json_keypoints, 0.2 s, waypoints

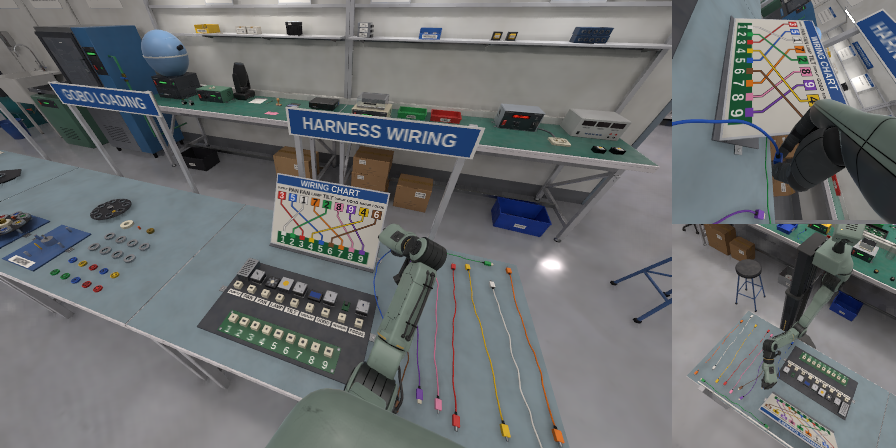R 79 -691 939, -11 -51 -85, 85 -49 18, 2, tips 19 40 148, 21 70 150, 8 54 76, -14 52 68. Base. Head -68 42. Camera 61 -78 1579, 27 -69 -67, -93 -37 0
{"arm": {"points": [91.7, -630.0, 1041.3, 69.0, -685.4, 936.8, 88.1, -696.4, 940.8], "thumb": [18.5, 40.3, 148.3], "index": [21.4, 69.5, 150.4], "middle": [8.2, 54.1, 76.0], "ring": [-13.5, 51.5, 67.9]}, "base": [0.0, 0.0, 0.000], "head": [-1.195, 0.734]}

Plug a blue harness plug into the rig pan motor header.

{"arm": {"points": [101.6, -618.3, 1053.1, 80.1, -658.1, 941.5, 94.2, -671.7, 945.5], "thumb": [20.7, 55.5, 143.6], "index": [23.5, 54.1, 145.1], "middle": [8.2, 54.2, 75.9], "ring": [-13.5, 51.6, 67.8]}, "head": [-1.193, 0.734]}
